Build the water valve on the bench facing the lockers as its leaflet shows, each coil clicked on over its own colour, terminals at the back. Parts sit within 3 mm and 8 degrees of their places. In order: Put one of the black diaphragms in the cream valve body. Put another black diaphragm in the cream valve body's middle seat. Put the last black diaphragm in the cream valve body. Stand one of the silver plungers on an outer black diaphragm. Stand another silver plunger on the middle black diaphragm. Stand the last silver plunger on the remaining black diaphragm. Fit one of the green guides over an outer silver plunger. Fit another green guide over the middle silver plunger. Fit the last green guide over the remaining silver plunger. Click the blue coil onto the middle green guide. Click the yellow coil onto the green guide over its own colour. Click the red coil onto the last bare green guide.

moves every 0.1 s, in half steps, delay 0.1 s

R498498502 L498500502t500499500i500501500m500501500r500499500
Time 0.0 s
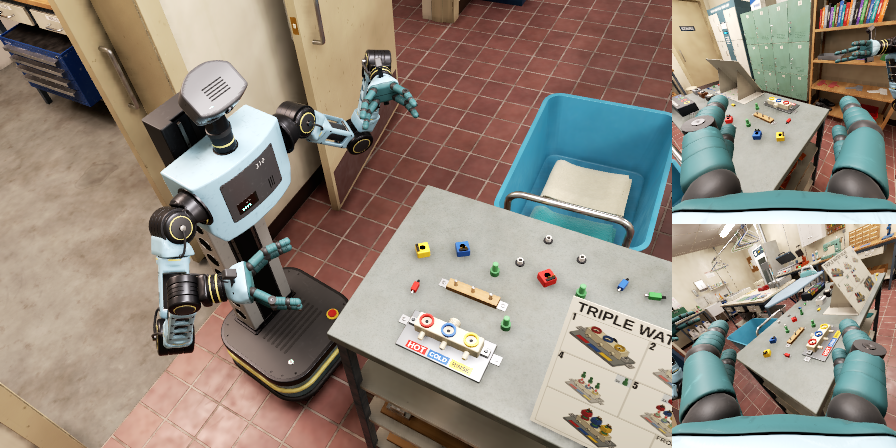C548 R441731427598507519515534407112t519434631i519566631m481566631r481434631e353794433 L499729546509507401401509492112t519566631i519434631m481434631r481566631e469796609

L498496502t500488500i500512500m500512500r500488500
L498492502t500488500i500512500m500512500r500488500
L498490502t500489500i500511500m500511500r500489500
R498500500 L498492500t500489500i500511500m500511500r500489500
Lt500489500i500511500m500511500r500489500
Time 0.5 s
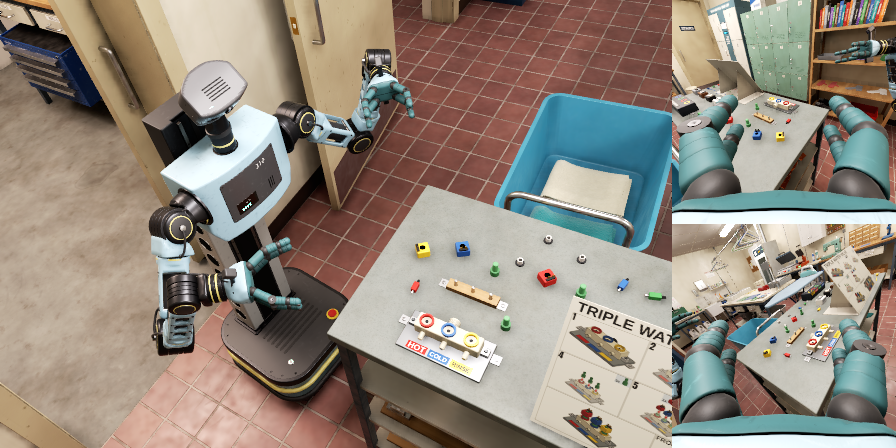C548 R441731427598507519515534407112t519434631i519566631m481566631r481434631e353793433 L499728546509507401401509492090t519553631i519446631m481446631r481554631e470796609

Lt500489500i500511500m500511500r500489500
Lt500489500i500511500m500511500r500489500
Lt500489500i500511500m500511500r500489500
Lt500489500i500511500m500511500r500489500
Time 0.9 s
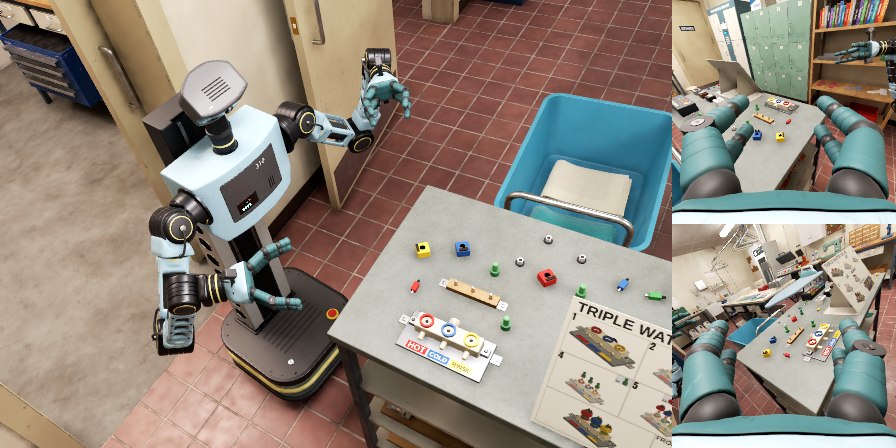C548 R441731427598507519515534407112t519434631i519566631m481566631r481434631e353794433 L499727546509507401401509492063t519539631i519459632m481459632r481541632e470795609

Lt500488500i500512500m500512500r500488500
L496498501t500489500i500512500m500512500r500488500
L496498503t500494500i500511500m500511500r500489500
Lt500496499i500506499m500506499r500494499
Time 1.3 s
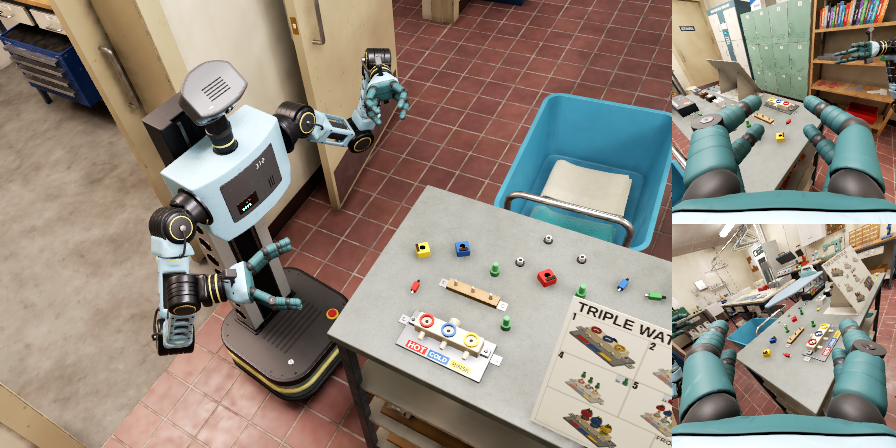C548 R441731427598507519515534407112t519434631i519566631m481566631r481434631e353794433 L499727546509507401401509492036t519525632i519472632m481472632r481528632e470795609

Lt500495498i500507498m500507498r500493498
Lt500488497i500516495m500516495r500484495
Lt500500501i500501500m500501500r500499500
hold
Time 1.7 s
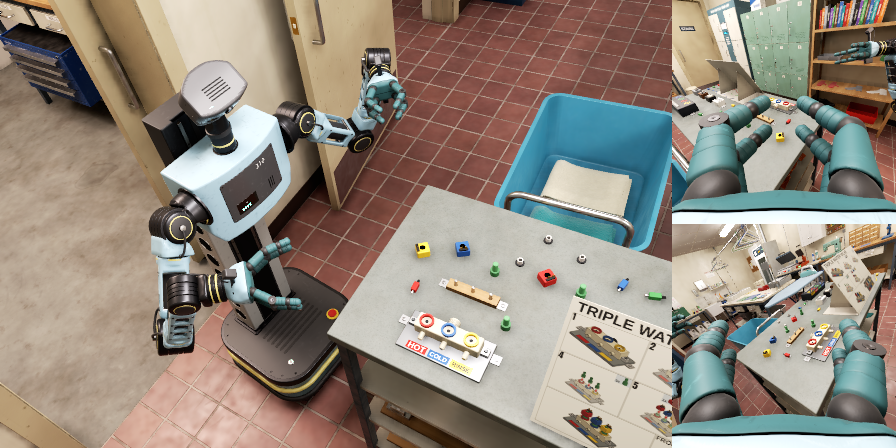C548 R441731427598507519515534407112t519434631i519566631m481566631r481434631e353794433 L498727546509507401401509492016t519516629i519484629m481484629r481516629e470795609

R498498502
R498494502 L498494500t500502500
R498484502e500486500 L498484500e500486500
R498474502e500474502 L498472502e500474500
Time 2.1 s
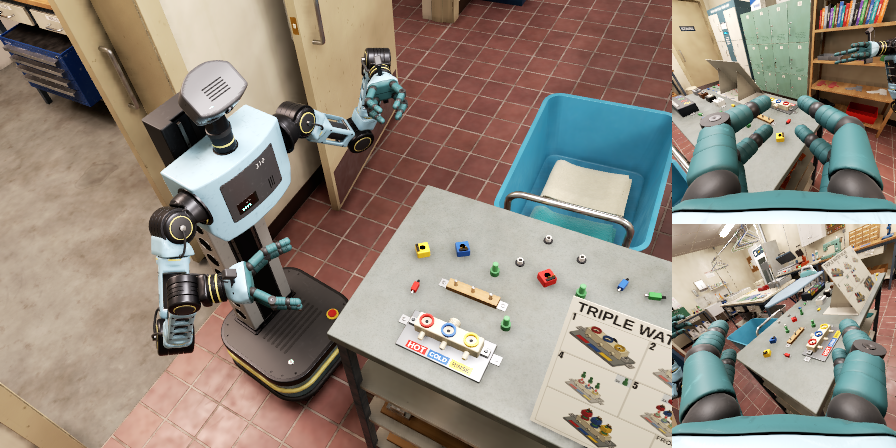C548 R441730427598507519515534407112t519434631i519566631m481566631r481434631e353793433 L498727546509507401401509492027t519522631i519479631m481479631r481521631e470795610

R498462502e500462502 L498460502e498462498
R498450502e500452500 L498450502e500452500
R498438502e502442496 L498440502e504442502
R498432500e503436492 L498432500e507436505
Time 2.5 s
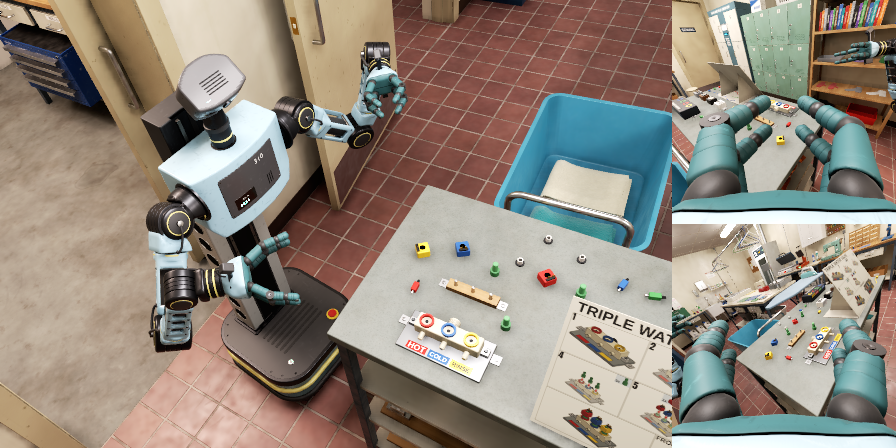C548 R441724427598507519515534407112t519434631i519566631m481566631r481434631e354786433 L498720546509507401401509492027t519522631i519479631m481479631r481521631e471787610

R498436500e503438494 L498436500e506438503
R498440500e500442498 L498440500e502442502
R498444502e500444500 L498444502e500444500
R498442502e500444500 L496444501e500444500
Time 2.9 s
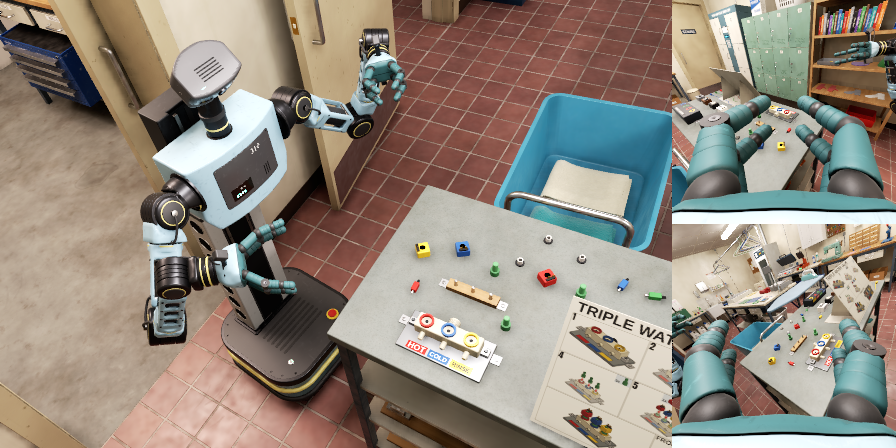C548 R441714427598507519515534407112t519434631i519566631m481566631r481434631e354776432 L498710546509507401401509492027t519522631i519479631m481479631r481521631e471777610

R498444502e500446502 L496446501e498446500
R498444502e500444500 L498444502e500444500
R496446501e500446502 L498444502e500446500
R496444501e500446500 L498442502e502444500
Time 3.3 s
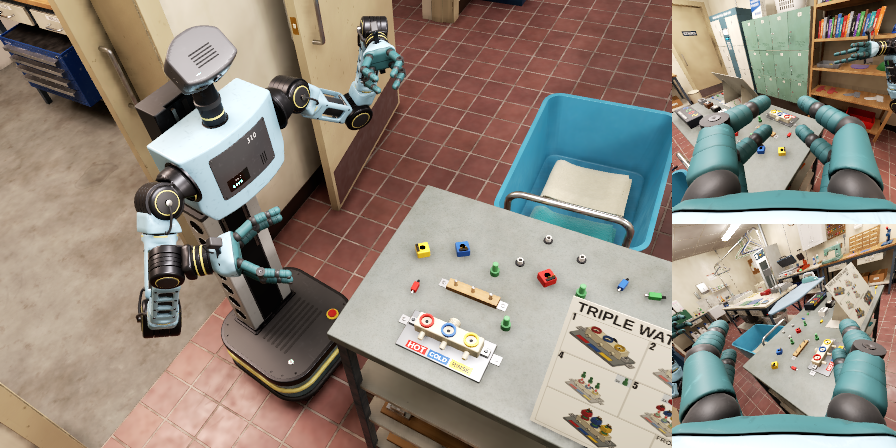C548 R441705427598507519515534407112t519434631i519566631m481566631r481434631e354767432 L498701546509507401401509492027t519522631i519479631m481479631r481521631e471768610

R498444502e500446500 L498444502e500446500
R498446500e500446502 L498446500e498448500
R498444500e500446500 L498446500e498446500
R498442500e500444500 L498444500e500444500
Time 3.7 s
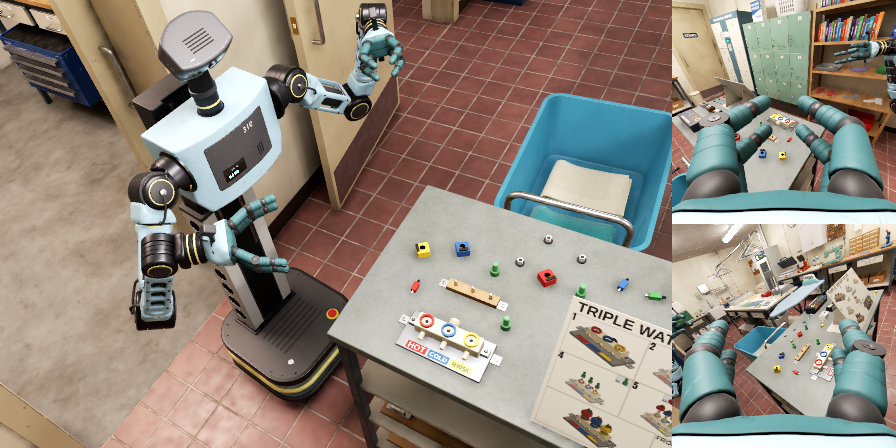C548 R441696427598507519515534407112t519434631i519566631m481566631r481434631e354758432 L498692546509507401401509492027t519522631i519479631m481479631r481521631e471760610

R498442502e500444500 L498442502e502444500
R498446502e500446502 L498444502e500446498
R498444502e500446500 L498444502e500444500
R498444502e500446500 L498444502e500446500
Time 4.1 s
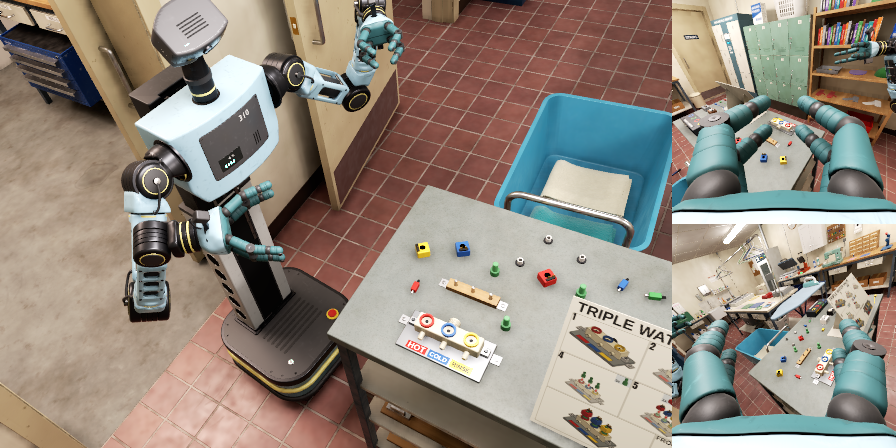C548 R441687427598507519515534407112t519434631i519566631m481566631r481434631e354749432 L498683546509507401401509492027t519522631i519479631m481479631r481521631e471750610

R498444502e500446500 L496444501e500446500
R496446501e500446502 L496446501e498446500
R496444501e500446500 L496444501e498444500
R496444501e500444500 L498444502e500444500
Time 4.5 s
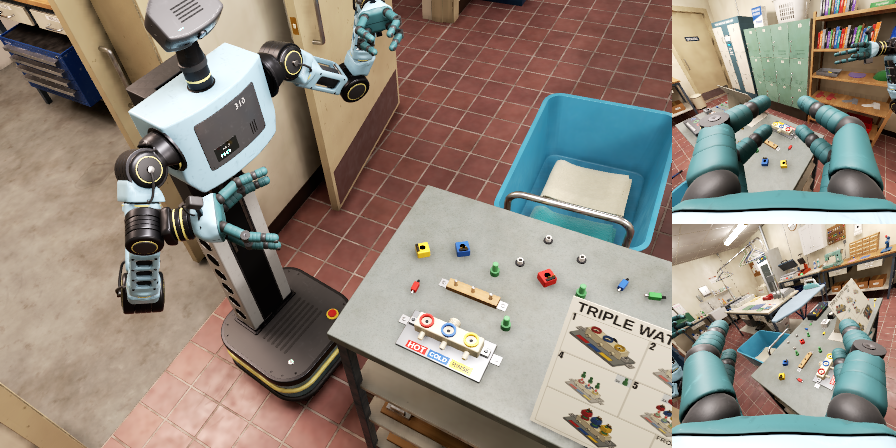C548 R441678427598507519515534407112t519434631i519566631m481566631r481434631e354740432 L498674546509507401401509492027t519522631i519479631m481479631r481521631e471742610

R498446502e500446502 L498446502e498448498
R498454500e499452508 L498454502e493454495
R498466500e499464508 L498466500e493464495
R498480502e499478506 L498478500e494478497
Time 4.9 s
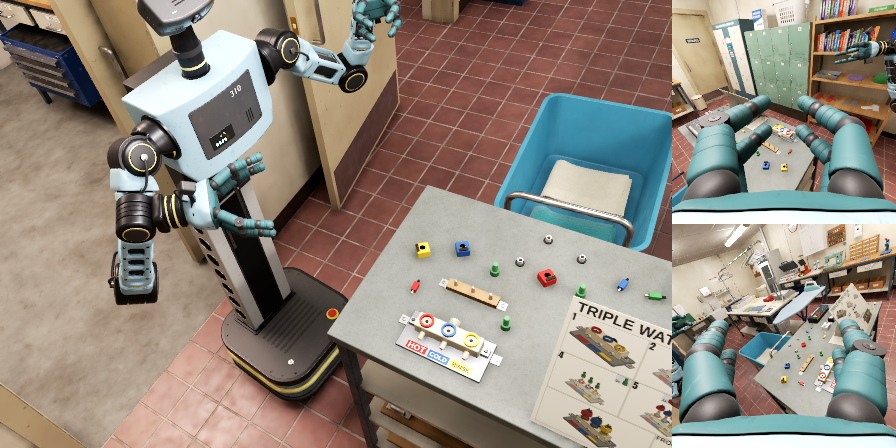C548 R441670427598507519515534407112t519434631i519566631m481566631r481434631e353732433 L498666546509507401401509492027t519522631i519479631m481479631r481521631e470734609

R498490502
L498494502
hold
hold
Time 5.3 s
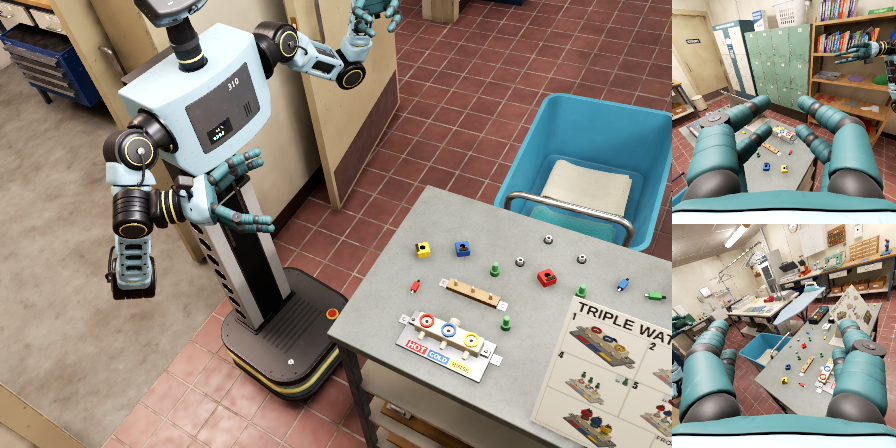C548 R441668427598507519515534407112t519434631i519566631m481566631r481434631e353731433 L498665546509507401401509492027t519522631i519479631m481479631r481521631e470733609

hold
B500501497
B500504490
B500507480
B501511469
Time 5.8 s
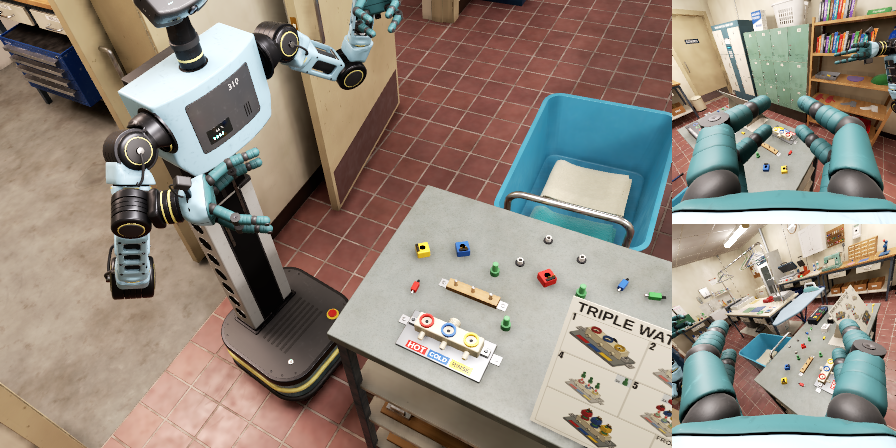C548 R439668426598507517513534407112t519434631i519566631m481566631r481434631e351731435 L499664544507507400401509494027t519522631i519479631m481479631r481521631e473733608

B502515460
B502518451
B502520443
B502522437
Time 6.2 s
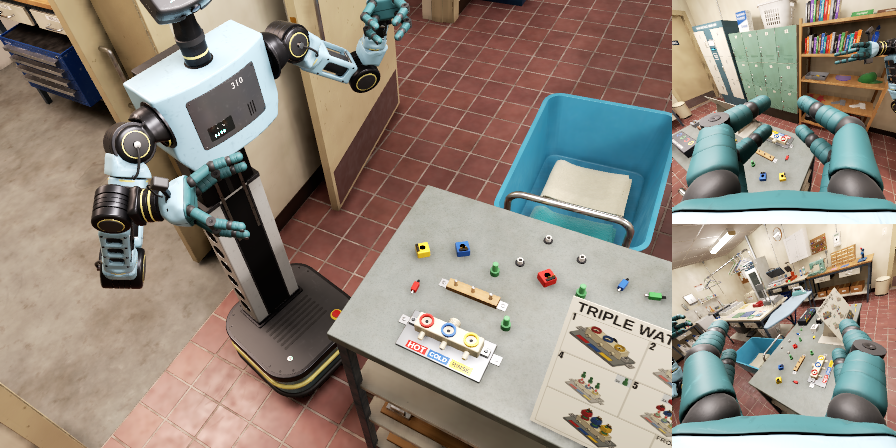C548 R428668424600507504501534406112t519434631i519566631m481566631r481434631e341731446 L503664533493507400401509507027t519522631i519479631m481479631r481521631e487733599

B502525431
B503526427
B504527424
B504528422
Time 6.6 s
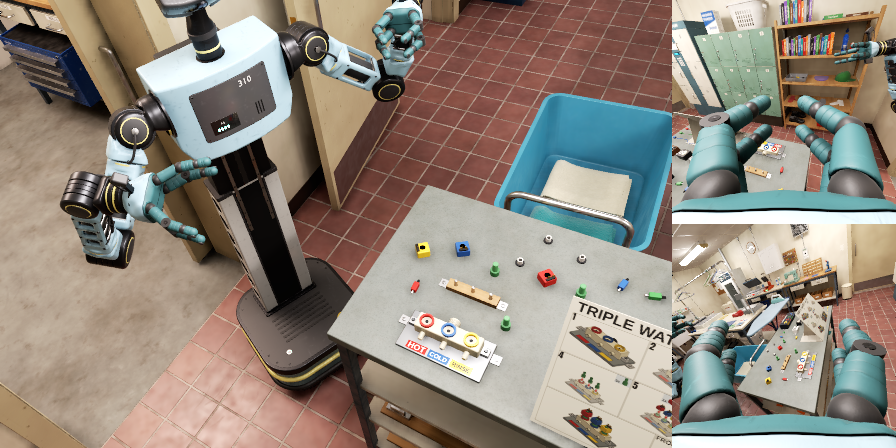C548 R409668425598507482481534408112t519434631i519566631m481566631r481434631e329731465 L506664515472507404405509528027t519522631i519479631m481479631r481521631e506733582

B503528421
B503528422
B503527424
B503526428
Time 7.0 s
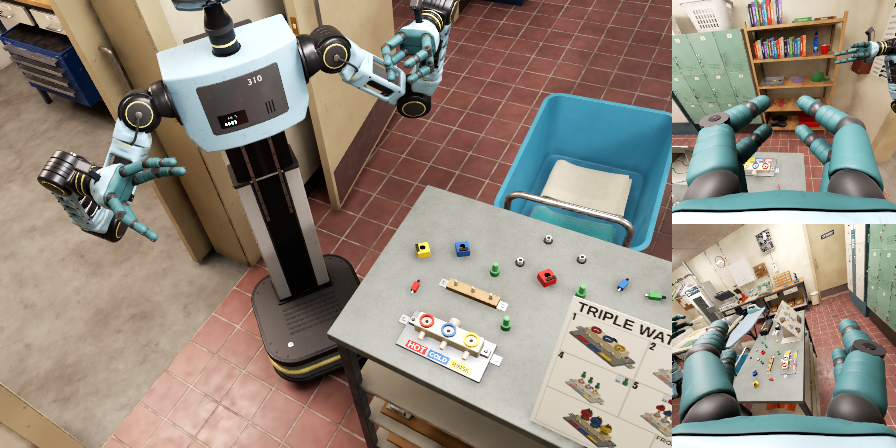C548 R390668430591507459459534415112t519434631i519566631m481566631r481434631e322731488 L506664494450507414414509551027t519522631i519479631m481479631r481521631e521733559

B503524433
B502522439
B502519446
B502516454
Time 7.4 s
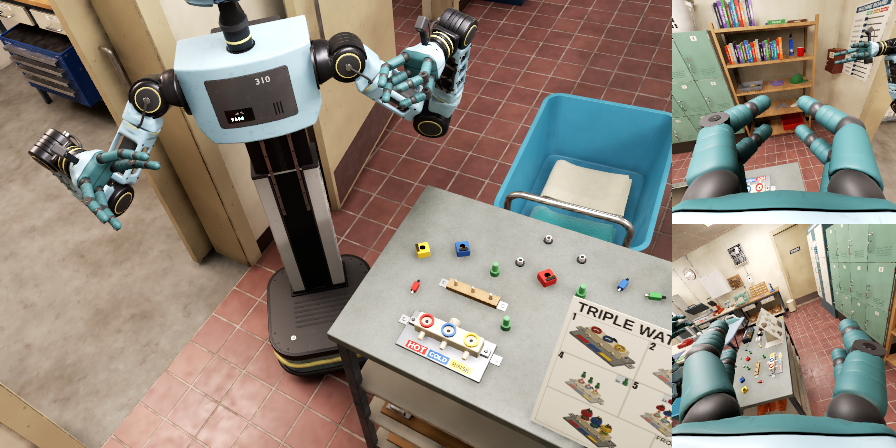C548 R375668437581507442443534425112t519434631i519566631m481566631r481434631e320731507 L502665477434507425426509567027t519522631i519479631m481479631r481521631e529733539

B501513463
B500510473
B500506483
B500502492
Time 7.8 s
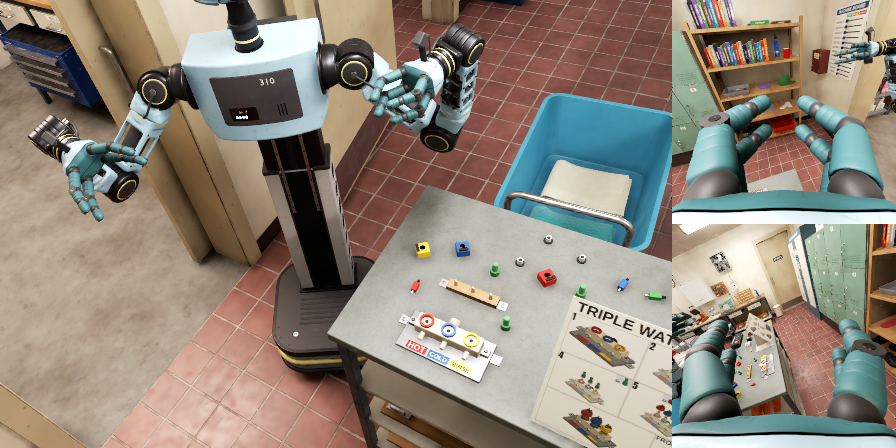C548 R368668442574507434436534432112t519434631i519566631m481566631r481434631e320731516 L498664469426507433433509574027t519522631i519479631m481479631r481521631e531733529

hold
hold
hold
hold
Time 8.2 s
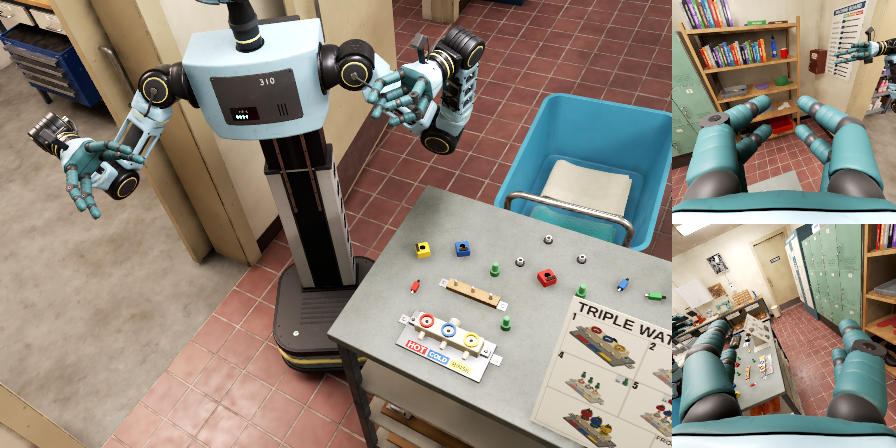C548 R367668443574507433435534432112t519434631i519566631m481566631r481434631e320731516 L497664468426507433434509574027t519522631i519479631m481479631r481521631e531733529

hold
hold
L498496504503502506500
L493490507506504517500
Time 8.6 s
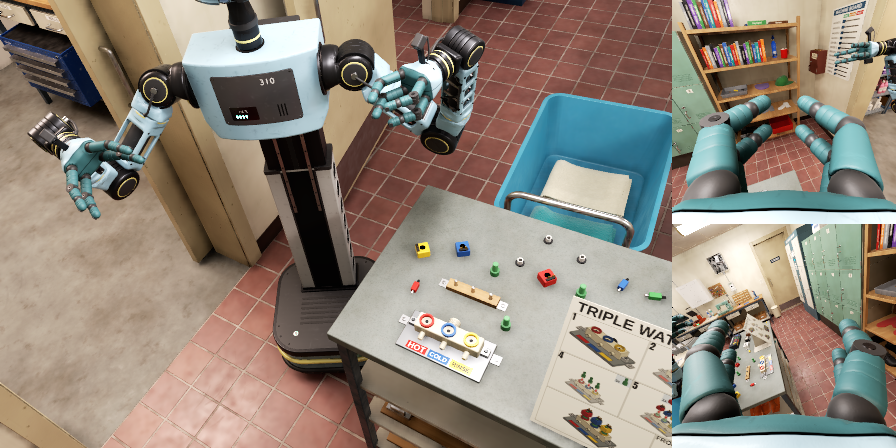C548 R367668443574507433435534432112t519434631i519566631m481566631r481434631e320731516 L497664468426507433434509574027t519522631i519479631m481479631r481521631e531733529

L489482511514508534500e491510505
L486474514520514551500e489514509
L487464521529522568500e484518514
L493456525539530586500e478524515
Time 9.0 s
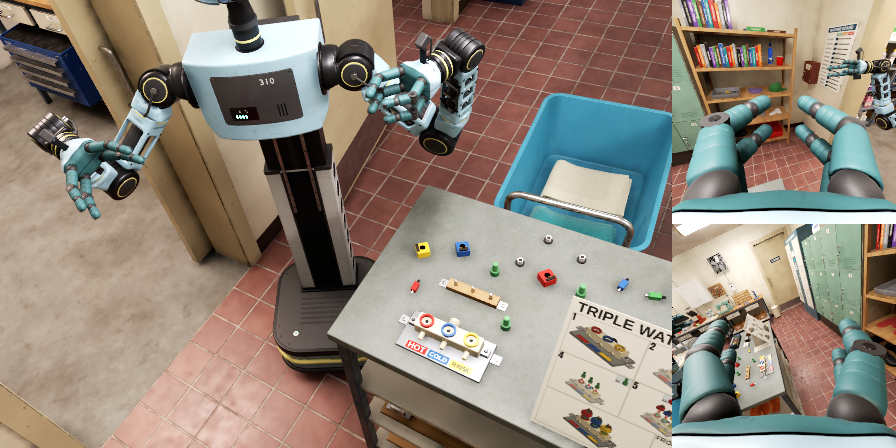C548 R367668443574507433435534432112t519434631i519566631m481566631r481434631e320731516 L495661470422497437438490578027t519522631i519479631m481479631r481522631e529734530

L500446528547538601500e473528519
L516438532557548616500e469532522
L534432533566560630500e464534526
L560432532574574641500e458536529
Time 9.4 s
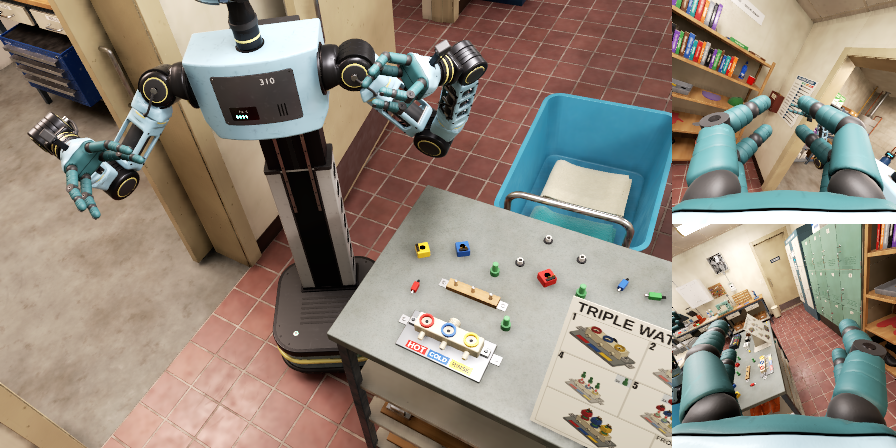C548 R367668443574507433435534432112t519434631i519566631m481566631r481434631e320731516 L496652474420467450475442577027t519522631i519478631m481478631r481522631e525739533

L589438528579590651500e453536532
L620452520580606662500
L648474509577620671500
L672504496570634678500e440536545
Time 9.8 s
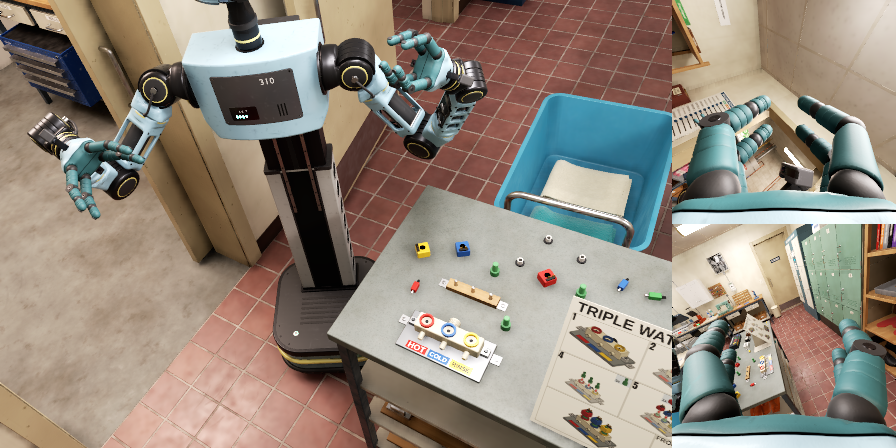C548 R367668443574507433435534432112t519434631i519566631m481566631r481434631e320731516 L510641478444427461565432534027t519522631i519478631m481478631r481522631e518744539

L690542482558644687500e437534546
L695584471543648693500e435530548
L691630460528648701500e433526550
L687682446515638710500
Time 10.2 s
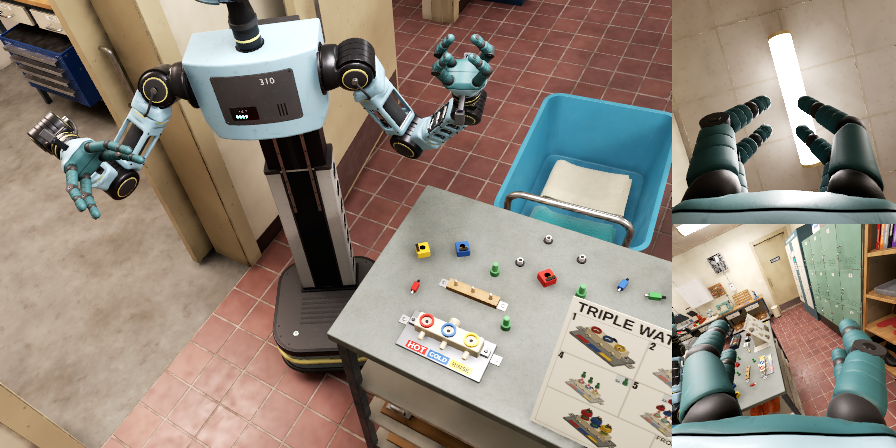C548 R367668443574507433435534432112t519434631i519566631m481566631r481434631e320731516 L542647475501411454585524454027t519522631i519478631m481478631r481522631e508749547

L689750424522610719500
L680816419540580719500
L647862440559554713500
L597874482568534703500
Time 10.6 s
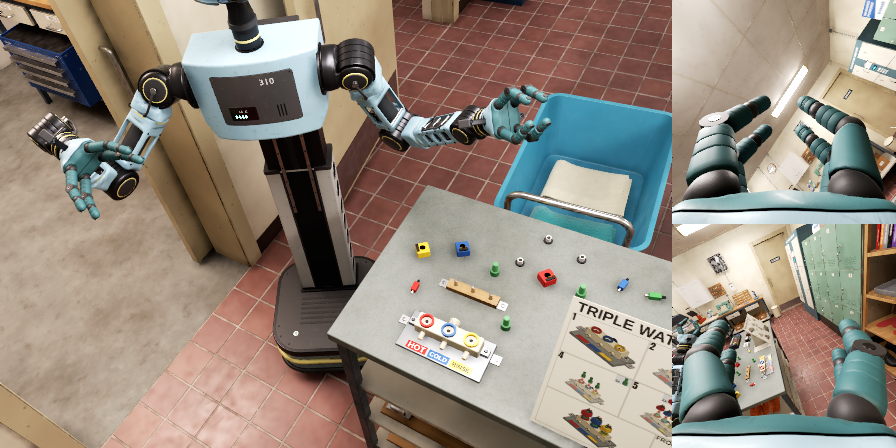C548 R367668443574507433435534432112t519434631i519566631m481566631r481434631e320731516 L573688462551457425477576440027t519522631i519478631m481478631r481522631e508747560

L543836510574516675500e554452551
L504766517574506641500e559462512
L482698518573500606500e563470480
L473648521570498584500e561474464
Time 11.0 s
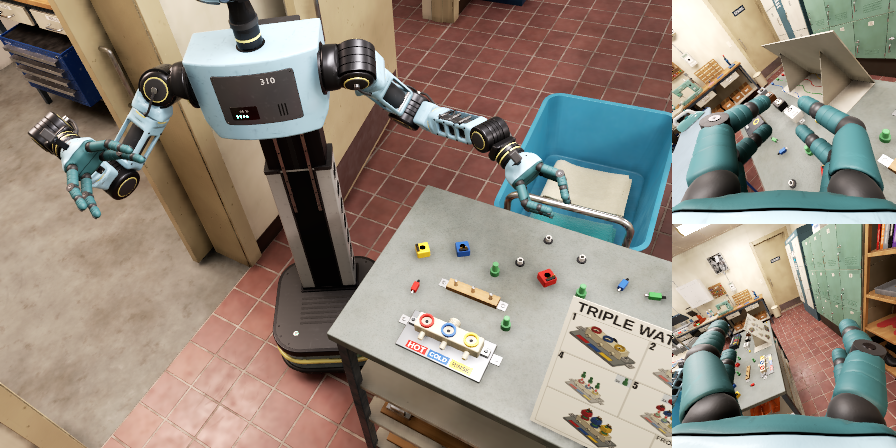C548 R367668443574507433435534432112t519434631i519566631m481566631r481434631e320731516 L582741460544538419413538470027t519522631i519478631m481478631r481522631e516741565

L470612528566498569500e556476461
L471582535559496556500e549476462
L475560539552496547500e543478467
L477540537543496538500e536482472
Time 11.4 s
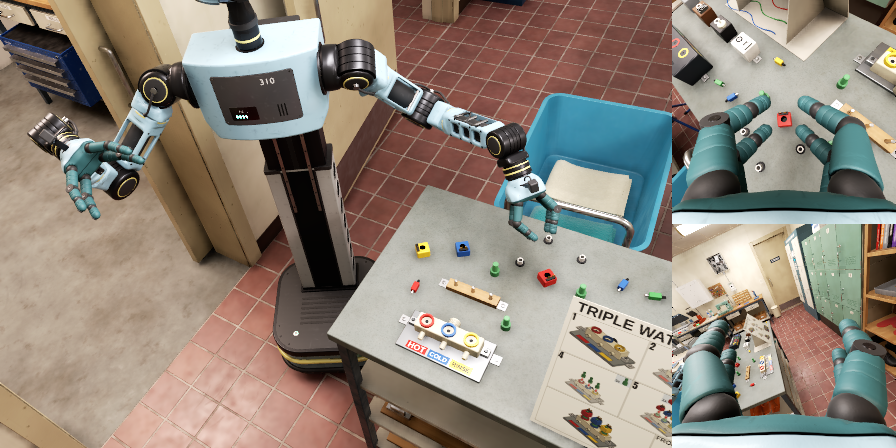C548 R367668442574507433435534432112t519434631i519566631m481566631r481434631e320731516 L577761465523576440403512477027t519522631i519478631m481478631r481522631e524737559

L482526532535496529500e527486477
L487516524524498519500
L492508515
L495504507507500505500
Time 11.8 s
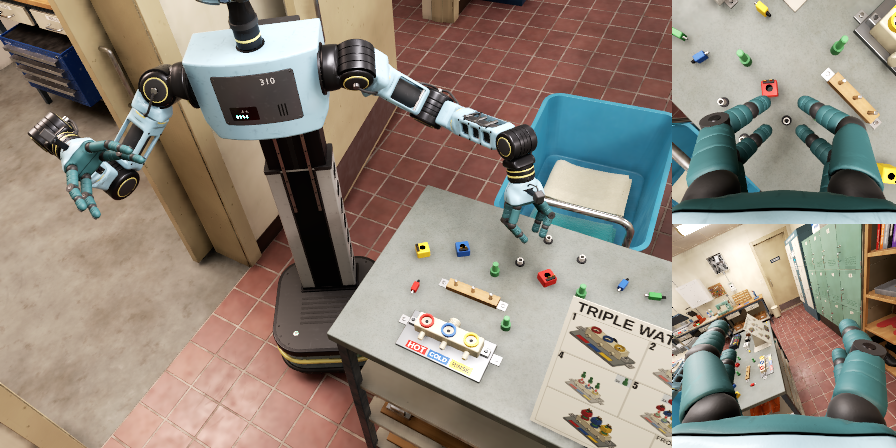C548 R367668443574507433435534432112t519434631i519566631m481566631r481434631e320731516 L574766470511589455403501477027t519522631i519478631m481478631r481522631e527735556

L498500504
hold
hold
L498512502
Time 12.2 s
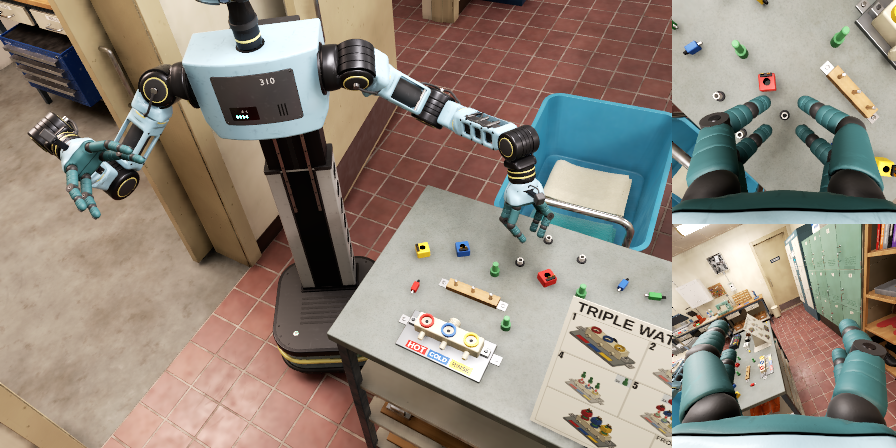C548 R367668443574507433435534432112t519434631i519566631m481566631r481434631e320731516 L574767470510590457403500477027t519522631i519478631m481478631r481522631e527735556

L498528500
L498552498
L499570496
L497578494
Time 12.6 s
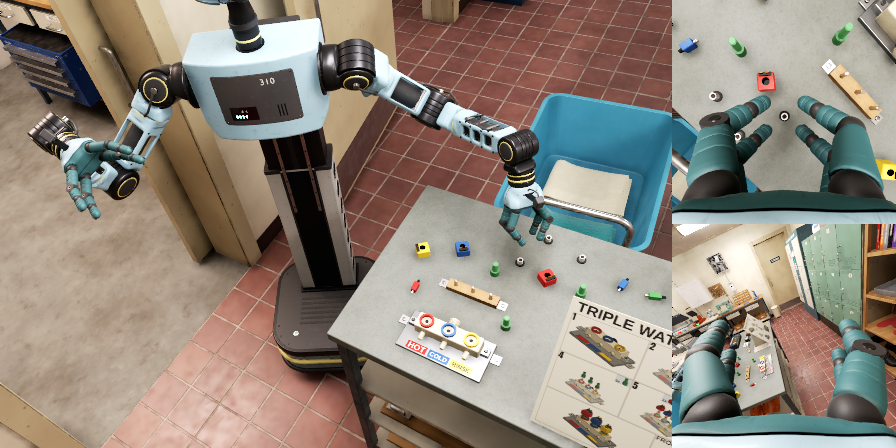C548 R367668443574507433435534432112t519434631i519566631m481566631r481434631e320731516 L574772469510590457403500477027t519522631i519478631m481478631r481522631e526737556

L497572496498500498500
L498556498
L498540502
hold
